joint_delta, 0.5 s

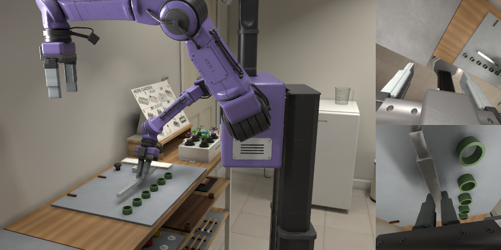R joints 89 71 61 114 -74 -44 -24, 449 -231 58, 17 44 -88, -94 35 0, 15. L joints 154 13 22 69 15 -110 51, 545 220 484, 0 0 -100, 0 -100 0, 94. Torso joints 822. Base. Camera 153 1105 613, 7 -97 -24, -100 -7 -1

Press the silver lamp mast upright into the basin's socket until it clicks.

R625702515532540157542485 L501500500501499501499500 B500500500
